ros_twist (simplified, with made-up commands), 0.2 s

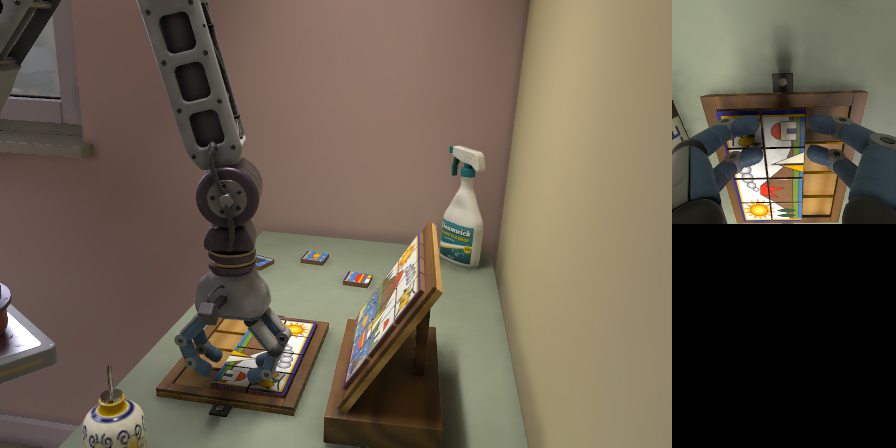R 570 -264 799, 0 -1 -100, -55 83 -1, 48, tips 19 -32 131, 18 33 132, -18 32 132, -18 -31 131. Base. Camera 142 -841 1242, 69 65 -31, 69 -72 4

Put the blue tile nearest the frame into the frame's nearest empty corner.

twist: {linear: {x: 0.082, y: 0.070, z: 0.048}, angular: {x: 0.00, y: 0.00, z: -0.36}}
gripper: {position: 0.051}
thumb: {thumb_x: 0.000, thumb_y: 0.000, thumb_z: 0.000}
index: {index_x: 0.000, index_y: 0.000, index_z: 0.000}
middle: {middle_x: 0.000, middle_y: 0.000, middle_z: 0.000}
ring: {ring_x: 0.000, ring_y: 0.000, ring_z: 0.000}
cmd_vel: {linear: {x: 0.000, y: 0.000}, angular: {z: 0.00}}
